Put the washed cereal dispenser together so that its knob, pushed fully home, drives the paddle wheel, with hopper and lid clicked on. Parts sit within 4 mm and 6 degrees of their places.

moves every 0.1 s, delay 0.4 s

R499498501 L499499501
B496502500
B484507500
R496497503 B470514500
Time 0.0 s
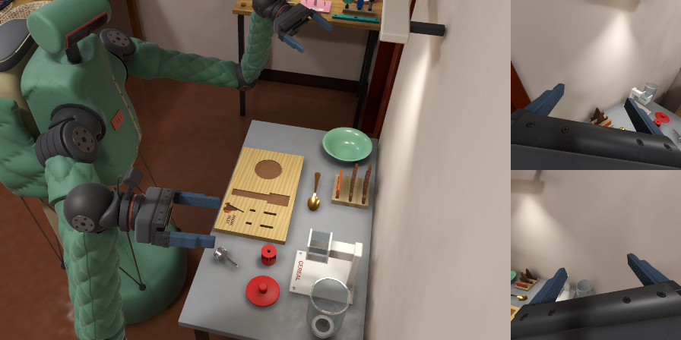C547 R485665373599513496500469405110e408780366 L548680552568517429427520435110e490779650

B458519500
B452522501
B449523501
B455521500
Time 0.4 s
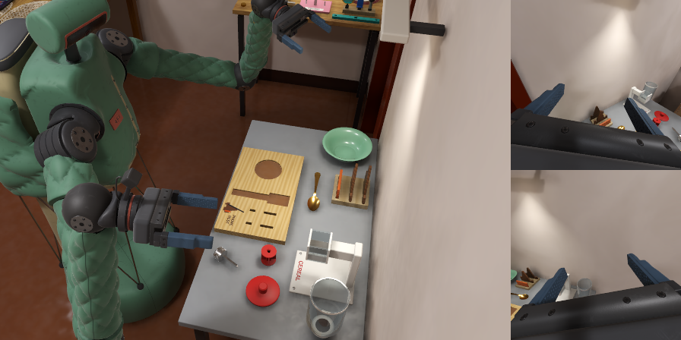C547 R483666374599513496501470405110e406780367 L546682553568518429426519435110e487779651

L504502498 B465517499
B480510500
hold
hold
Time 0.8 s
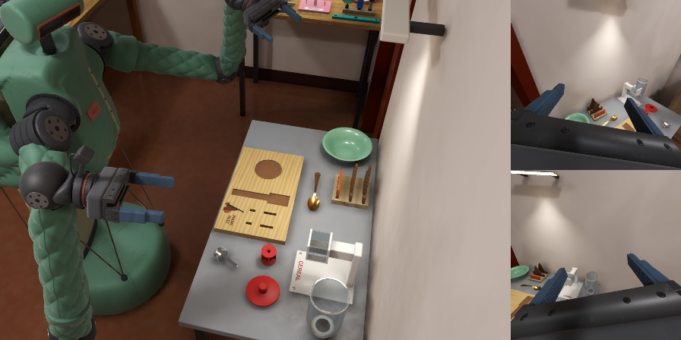C547 R460664386599512496500469405110e387779377 L523680566568517429427520435110e468779662

hold
hold
hold
hold
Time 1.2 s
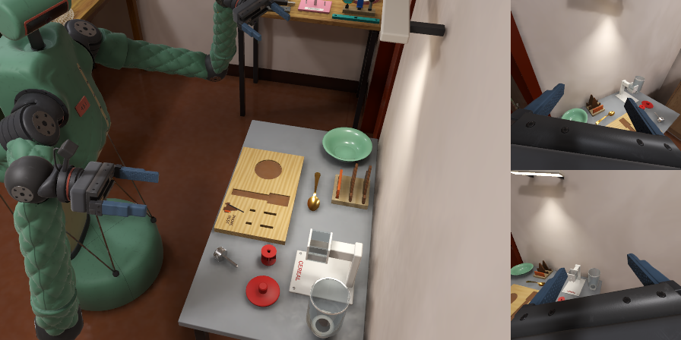C547 R455665389599513496501469405110e378780382 L518681568568517429427520435110e459780666

hold
hold
hold
hold
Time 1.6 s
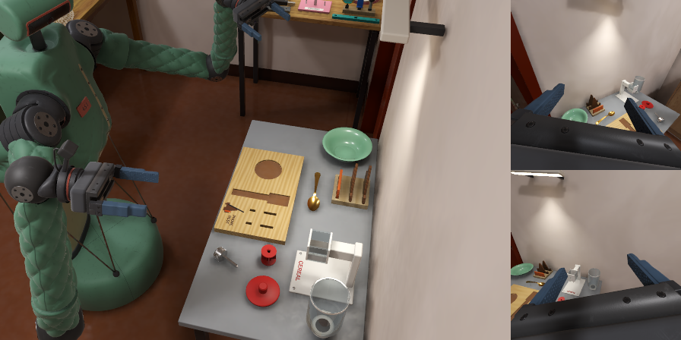C547 R454665390599513496500469405110e378780382 L517680569568517429427520435110e459779666

R502508506501500501460
R507520512502500503460
R513534518503500504460
R517544522503500506460
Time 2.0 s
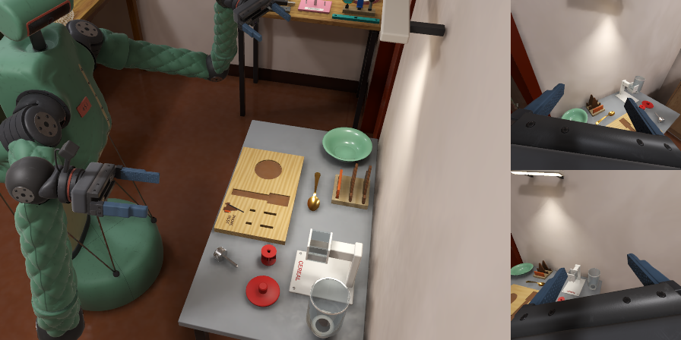C547 R455665389599513496501469405110e378780382 L518681568568517429427520435110e459779666

R520551524504499507474e500536522 L499499501
R520553525505499507500e500537524
R521555527505500507500e497537524
R521555527504500507500e493534523
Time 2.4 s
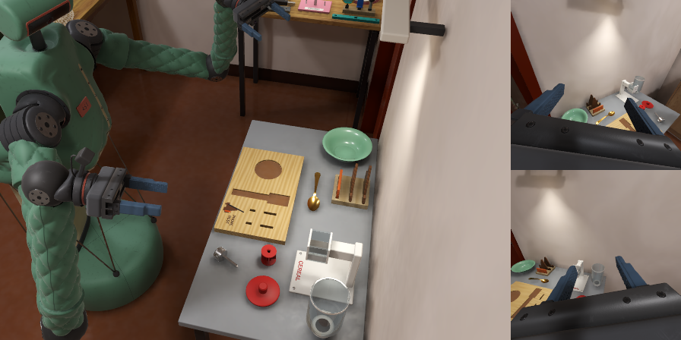C547 R459676395598517497502473404060e378786385 L517681569568517429427520435110e459779666

R520553526504500507500e493532523
R520553526505500507500e493531524
R520555527505500507500e492530524
R520554526504501507500e492527523
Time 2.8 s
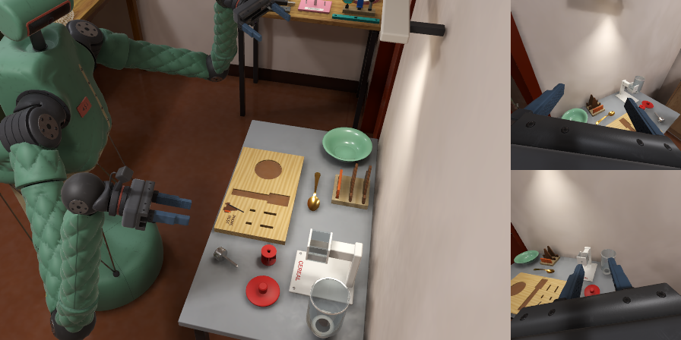C547 R469700405596527499505479402044e377801394 L518681569568517429427520435110e459779666

R520555526504501508500e492526524
R520552525504500507500e493523524
R520554526505500507500e493523524
R520555526505501507500e495523524
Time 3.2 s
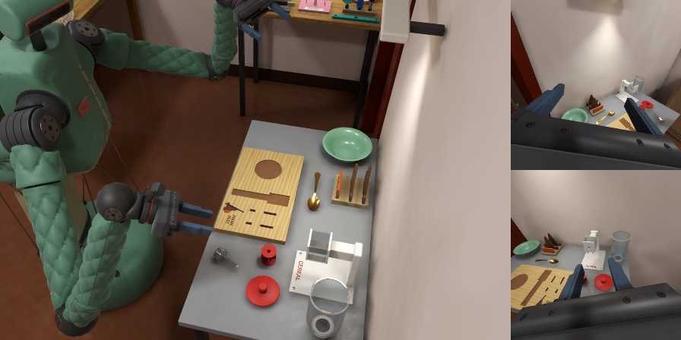C547 R478723415593537501506487401044e374814404 L518681569568517429427520435110e459779666

R520554525504501508500e496521524
R521553524504501507500
R521547518503501505500
R520541512
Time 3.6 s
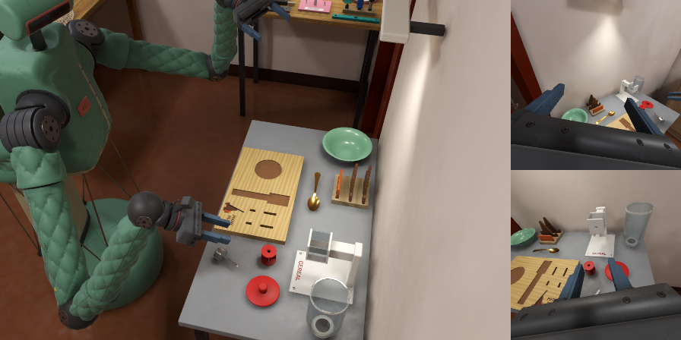C547 R487747426588547503506494400044e370824414 L517681569568517429427520435110e459779666

R516531506
R511521502
R506510501500500500500e503504507
Re505502505
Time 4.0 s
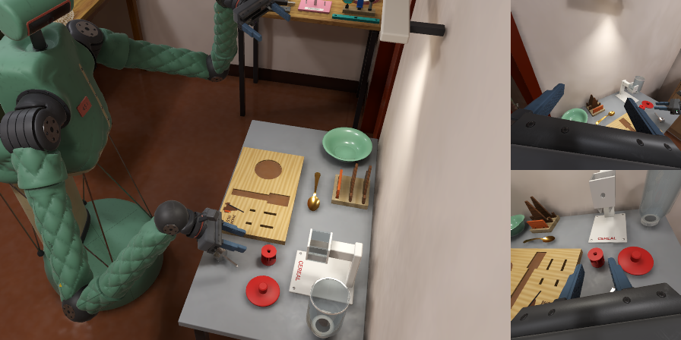C547 R496769434584554504505500400044e367832423 L518681569568517429427520435110e459779666

hold
hold
hold
hold
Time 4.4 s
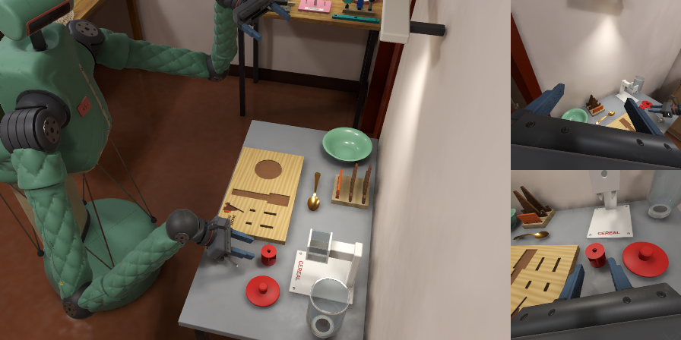C547 R501777435584554504505500400044e365835427 L517681568568517429427520435110e459779666

R499497501
R498496501
hold
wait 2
R504507502500500500476
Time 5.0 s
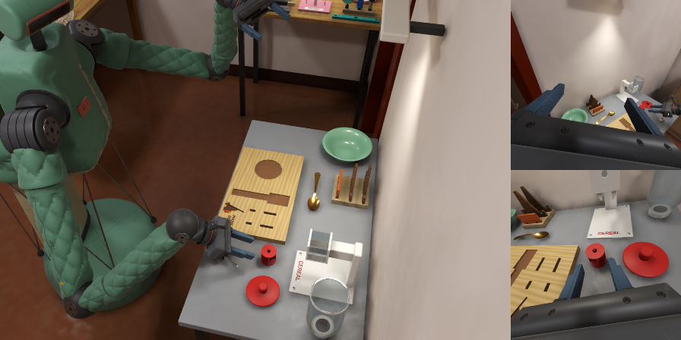C547 R501777435584554504505500400044e366836428 L518681569568517429427520435110e459779666

R509515502
R513520502500501500500
R514518501
R513514501
R510508502
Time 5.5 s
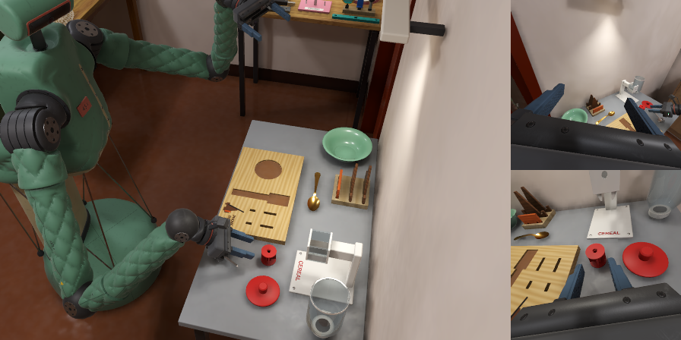C547 R501778435584554504505500400044e366836428 L517681569568517429427520435110e459779666

R506503501
hold
hold
R499497501500500500480
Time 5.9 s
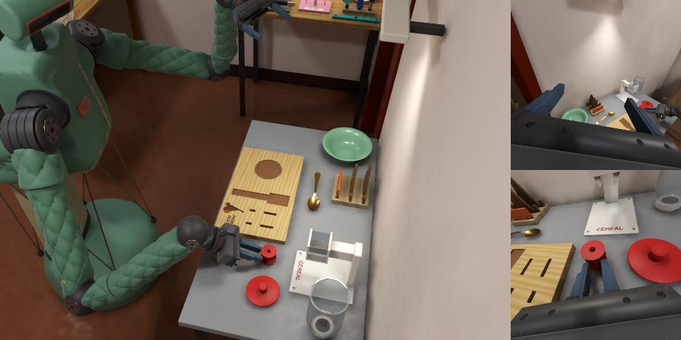C547 R507786436584554503504500400020e366838431 L518681569568517429427520435110e459779666

hold
hold
hold
hold
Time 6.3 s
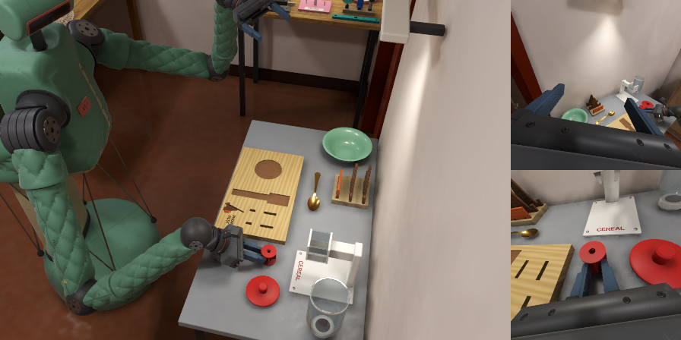C547 R509787436584554503504500400020e366838431 L517681569568517429427520435110e459779666

hold
R499487500499500500500
R500474500496498501500e518488489
R504462499485491502500e524471467
R509456498473483503500e526453446
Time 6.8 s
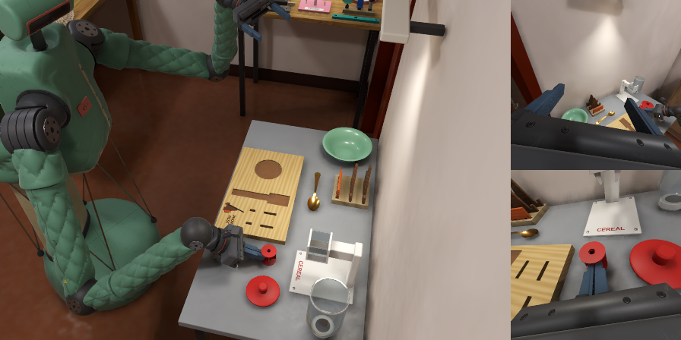C547 R509787436584554503504500400001e366838431 L518681569568517429427520435110e459779666

R511457496466478505500e525441437
R512459495463475506500e524434440
R513461495462473506500e523432447
R513461496463472506500e523433456
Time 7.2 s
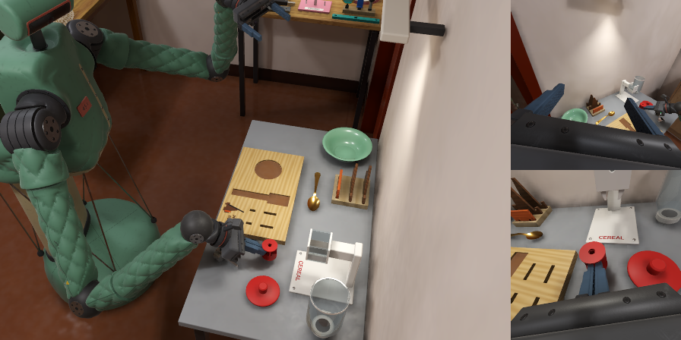C547 R510778436583556503510490401001e372832424 L518681569568517429427520435110e459779666

R513461495463471507500e524435464
R513460495463470507500e526438473
R513461496465469508500e527446482
R513461496466468509500e528451489
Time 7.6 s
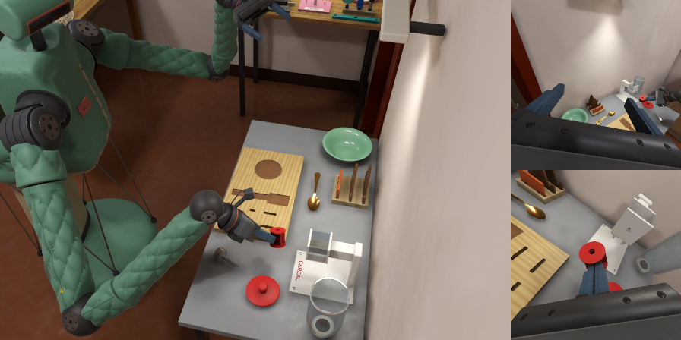C547 R516762433577563499543446428001e381805399 L518681568568517429427520435110e459779666

R513461496467468509500e529456495
R514463495468467509500e530460500
R518469494469466509500e530467504
R522477493470466509500e529472507
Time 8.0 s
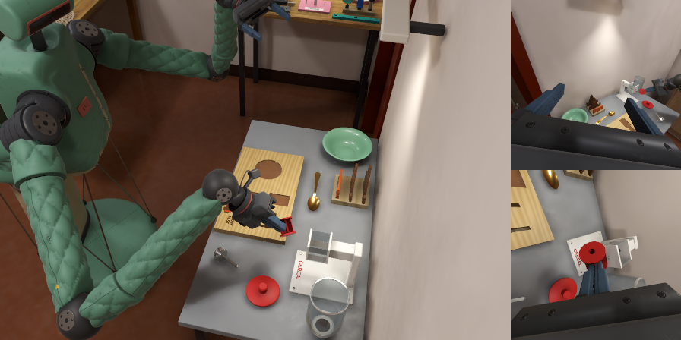C547 R522746431571570495570429488001e390778386 L518681569568517429427520435110e459779666

R528485491470465510500e531476511
R532493490471465510500
R530503491475468509500
R524510492480474508500
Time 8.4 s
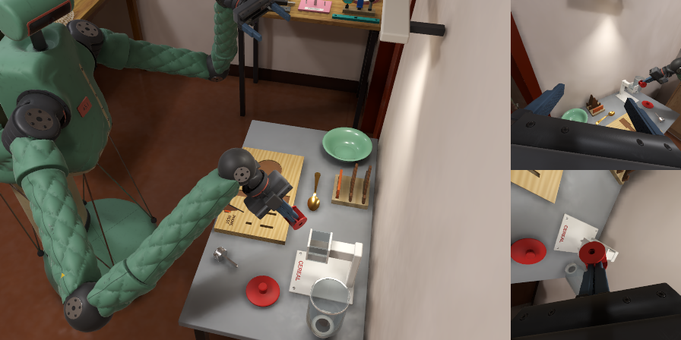C547 R528732428563577493568449552001e401760384 L518681569568517429427520435110e459779666

R514516496488484505500
R505517499495494501500
R500512500
hold
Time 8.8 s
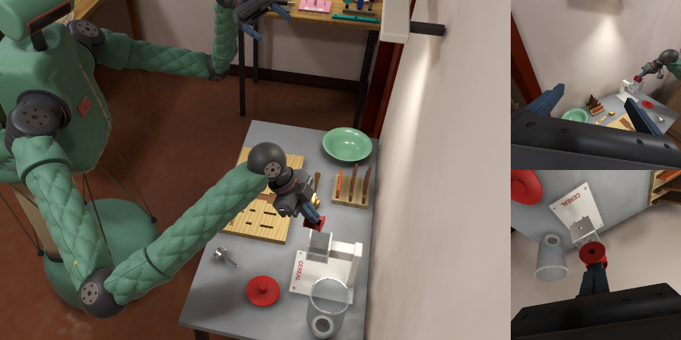C547 R541730424556582490536487592001e412750387 L518681569568517429427520435110e459779666

R499497502500500500500
R499497502
R499498501
R498501501
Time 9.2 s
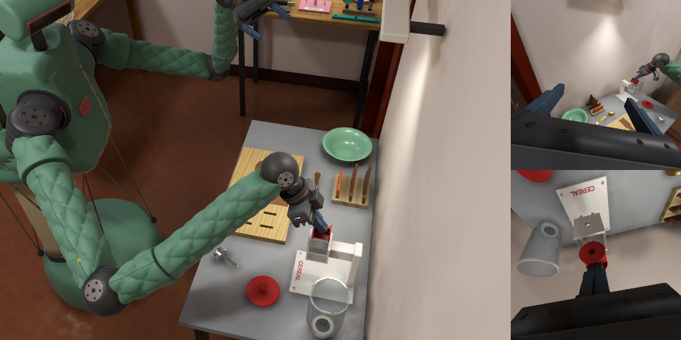C547 R545737422553584489523499597001e412750388 L517681568568517429427520435110e459779666

R498505501
R498509501
R499512501
R499517502
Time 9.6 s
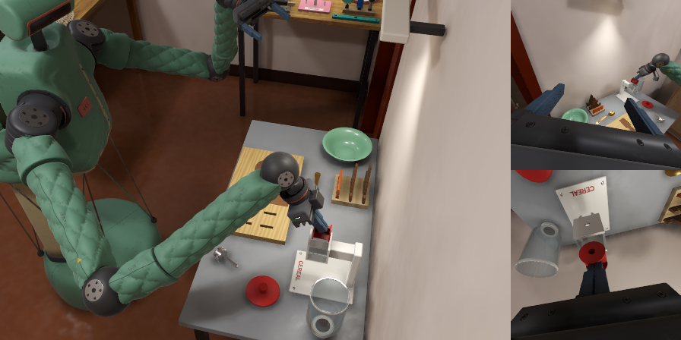C547 R545737422553584489522499597001e412750388 L518681569568517429427520435110e459779666

R499520502
R499520501e499513503
R499518501e501512504
R499513501e502509504
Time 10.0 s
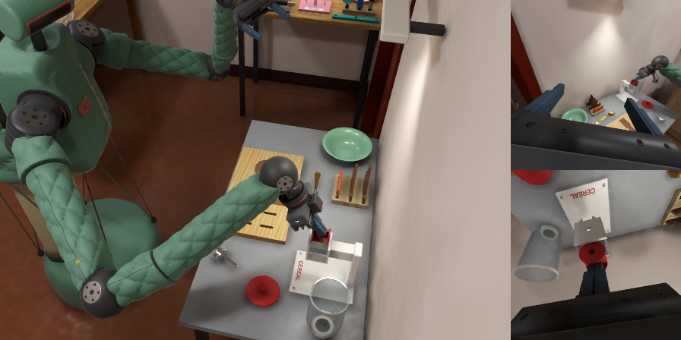C547 R545741422553584489523499597001e411752387 L517681568568517429427520435110e459779666

R499508501499500500500
R499503501
hold
hold
